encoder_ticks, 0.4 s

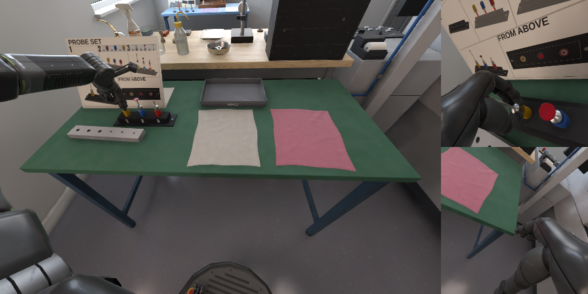R joints 108 97 -74 126 -93 80 -150, 373 -405 1014, 0 0 -100, 100 0 0, 96, tips 15 -12 123, 21 106 124, 4 106 125, -13 107 122, -28 104 102. L joints -46 125 24 69 86 -47 67, 572 600 897, 1 1 -100, -62 -78 -1, 8, tips 14 -36 124, 24 -57 124, 5 -60 125, -11 -43 56, -22 -42 51. Torso joints 212. Base. Camera 129 22 1296, 62 22 -75, 29 -96 -4
3279,3150,1207,3483,987,2962,342,96,15,-12,123,21,106,124,4,106,125,-13,107,122,-28,104,102,1523,3471,2324,2828,3030,1510,2816,8,14,-36,124,24,-57,124,5,-60,125,-11,-43,56,-22,-42,51,212,0,0,2048

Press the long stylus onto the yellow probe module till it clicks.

3280,3149,1208,3482,988,2964,342,96,15,-12,123,21,106,124,4,106,125,-13,107,122,-28,104,102,1525,3470,2324,2829,3035,1505,2811,0,14,-35,124,25,-57,125,5,-61,125,-11,-43,56,-22,-42,51,212,0,0,2048
